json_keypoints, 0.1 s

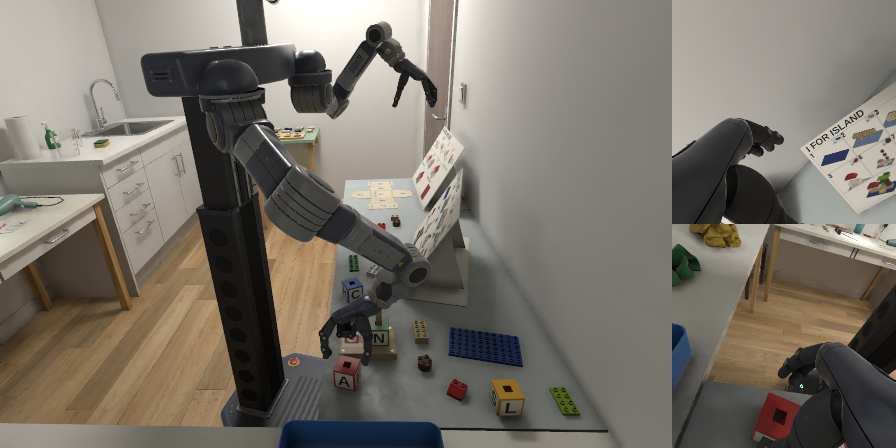R 321 -315 79, -1 -37 -93, -100 3 0, 68, tips 15 6 124, 24 88 125, 7 88 125, -10 40 66, -22 39 60. L 354 401 482, 0 0 -100, -100 0 0, 96, tips 15 12 123, 21 -106 124, 4 -106 125, -13 -107 122, -28 -104 102. Base. Camera 528 -925 688, -30 86 -42, 95 30 -6
{"right": {"points": [322.5, -270.0, 190.7, 364.6, -315.9, 79.2, 277.1, -313.4, 79.5], "thumb": [15.4, 5.6, 124.5], "index": [24.1, 88.0, 125.4], "middle": [6.5, 88.2, 125.2], "ring": [-10.2, 40.0, 66.3], "little": [-21.6, 38.6, 60.0]}, "left": {"points": [354.4, 400.7, 601.8, 296.2, 400.6, 481.9, 412.2, 400.6, 481.7], "thumb": [15.1, 12.1, 123.1], "index": [21.1, -105.7, 124.2], "middle": [4.0, -106.2, 125.3], "ring": [-12.5, -106.9, 121.6], "little": [-28.1, -104.4, 102.2]}, "base": [0.0, 0.0, 0.000]}

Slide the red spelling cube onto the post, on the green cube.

{"right": {"points": [321.4, -264.9, 185.8, 364.1, -310.8, 74.4, 276.2, -308.6, 74.5], "thumb": [15.4, 5.3, 124.4], "index": [24.1, 88.2, 125.4], "middle": [6.5, 88.4, 125.2], "ring": [-10.3, 40.0, 66.2], "little": [-21.4, 38.6, 60.0]}, "left": {"points": [354.8, 401.4, 601.3, 296.7, 401.4, 481.4, 412.7, 401.4, 481.2]}, "base": [0.0, -0.2, 0.000]}
